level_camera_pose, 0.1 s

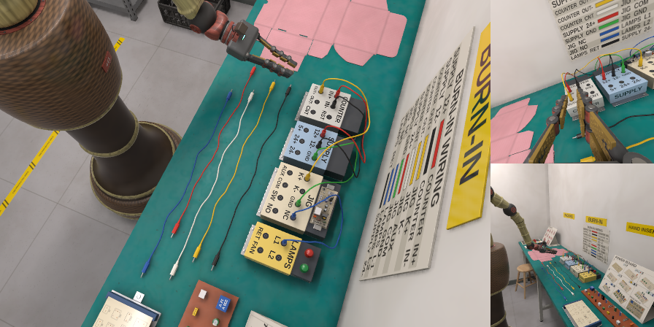R 90 752 618, 86 35 -36, -47 29 -84, 19. Base. Camera 895, -4 92 39, 100 5 0
R522688404586535464453529416019 B500500500

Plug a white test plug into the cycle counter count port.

R517688403577552462440539430019
